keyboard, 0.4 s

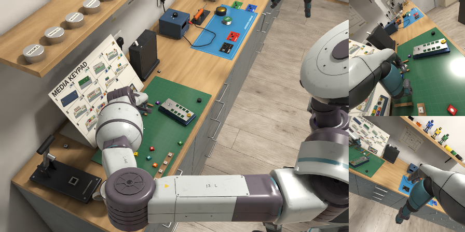R 485 691 1161, 0 100 0, -86 0 51, 119, tips 21 -14 152, 30 130 154, 6 130 155. L -133 1024 852, 1 100 -1, -21 -1 -98, 12, tips 25 -35 134, 26 -81 136, 8 -54 93. Camera 1097, 1 77 64, 100 -1 0

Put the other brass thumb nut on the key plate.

L> a41 f6 s7 q26
